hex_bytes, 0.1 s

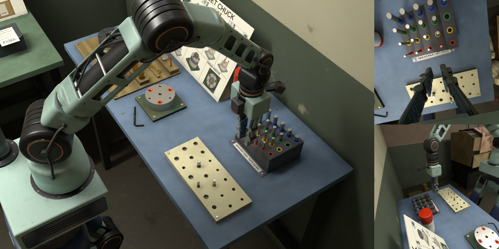R 162 971 851, 1 100 2, 53 1 -85, 22. Base. Camera 1080, 0 74 68, 100 1 0

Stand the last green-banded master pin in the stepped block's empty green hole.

6F979B82C800800800D80800800800
